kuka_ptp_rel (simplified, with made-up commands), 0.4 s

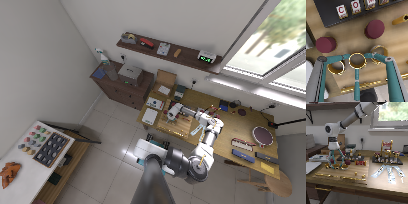R joints 67 25 -109 88 -112 63 28, 416 -34 28, 0 0 -100, -72 -69 0, 51, tips 0 -31 199, 28 16 199, -28 16 199. Torso joints 504. Base. Camera 33 17 1257, 39 17 -91, 38 -92 0

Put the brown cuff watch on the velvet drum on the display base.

PTP_REL {A1 3.03, A2 -0.35, A3 3.49, A4 -3.79, A5 5.23, A6 3.19, A7 -0.68}
GRIP(36.1)
